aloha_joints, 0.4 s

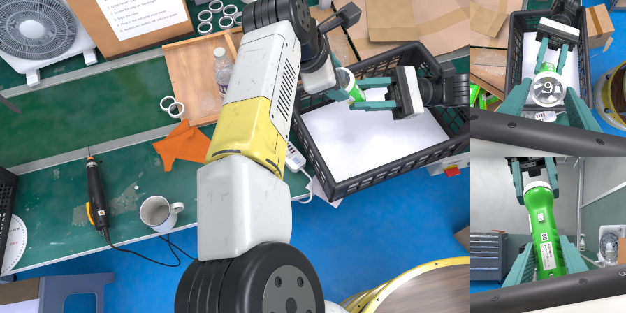R joints 27 63 31 95 73 74 15, 646 64 291, 7 96 26, 96 -14 25, 38. L joints -129 -35 -109 90 -17 64 99, 629 121 388, 15 -48 -87, -97 8 -21, 54. Camera 234 335 976, 45 2 -89, -22 -97 -13
[-2.250, -0.607, -1.910, 1.565, -0.301, 1.117, 1.729, 0.49, 0.474, 1.095, 0.547, 1.661, 1.281, 1.292, 0.255, 0.35]

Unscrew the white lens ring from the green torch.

[-2.248, -0.605, -1.914, 1.566, -0.290, 1.118, 2.528, 0.42, 0.475, 1.092, 0.547, 1.667, 1.286, 1.287, 0.255, 0.26]
